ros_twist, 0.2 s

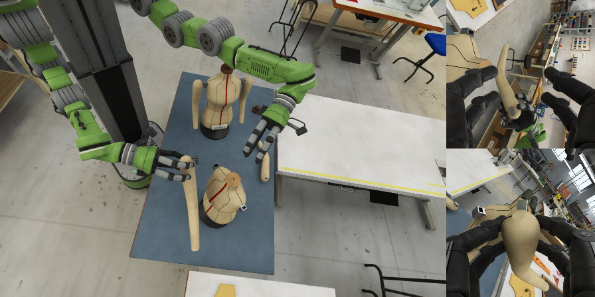R 676 -32 445, 69 70 -20, 57 -35 74, 27, tips 19 -21 145, 18 22 145, -18 25 145, -18 -25 146. L 775 115 531, 31 -85 -44, 9 -43 90, 55, tips 19 36 146, 18 -36 146, -18 -36 147, -18 36 146. Base. Camera 882 -179 1049, -29 40 -87, 62 77 15

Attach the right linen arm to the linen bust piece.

right_twist: {linear: {x: -0.039, y: 0.052, z: -0.035}, angular: {x: 0.33, y: 0.37, z: -0.47}}
right_gripper: {position: 0.013}
right_thumb: {thumb_x: 0.000, thumb_y: 0.000, thumb_z: 0.000}
right_index: {index_x: 0.000, index_y: 0.000, index_z: 0.000}
right_middle: {middle_x: 0.000, middle_y: 0.000, middle_z: 0.000}
right_ring: {ring_x: 0.000, ring_y: 0.000, ring_z: 0.000}
left_twist: {linear: {x: 0.000, y: 0.000, z: 0.000}, angular: {x: 0.00, y: 0.00, z: 0.00}}
left_gripper: {position: 0.055}
left_thumb: {thumb_x: 0.000, thumb_y: 0.000, thumb_z: 0.000}
left_index: {index_x: 0.000, index_y: 0.000, index_z: 0.000}
left_middle: {middle_x: 0.000, middle_y: 0.000, middle_z: 0.000}
left_ring: {ring_x: 0.000, ring_y: 0.000, ring_z: 0.000}
cmd_vel: {linear: {x: 0.000, y: 0.000}, angular: {z: 0.00}}
